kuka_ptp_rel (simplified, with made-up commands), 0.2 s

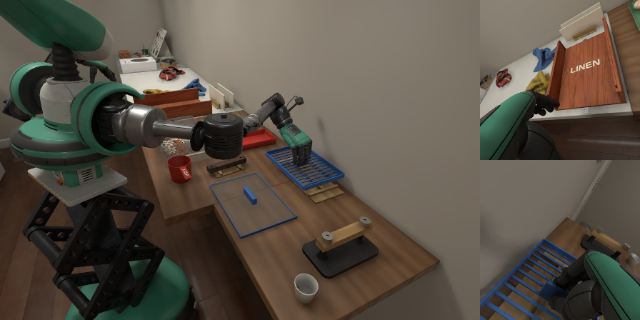R joints 95 75 -92 88 -132 102 -54, 479 -588 75, 15 -18 -97, -39 -91 11, 1, tips 16 36 124, 23 52 126, 4 51 125, -12 49 122, -27 49 110. L joints -12 62 59 135 79 -101 20, 346 391 202, 0 0 -100, -100 0 0, 96, tips 15 12 123, 21 -106 124, 4 -106 125, -13 -107 122, -28 -104 102. Torso joints 241. Base. Camera -291 -859 560, 69 49 -53, 58 -81 0

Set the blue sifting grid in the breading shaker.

R: PTP_REL {A1 1.72, A2 1.30, A3 1.91, A4 6.92, A5 1.17, A6 6.39, A7 1.92}
R: GRIP(0.0)
L: PTP_REL {A1 0.00, A2 0.10, A3 -0.08, A4 -0.02, A5 -0.01, A6 0.06, A7 0.08}
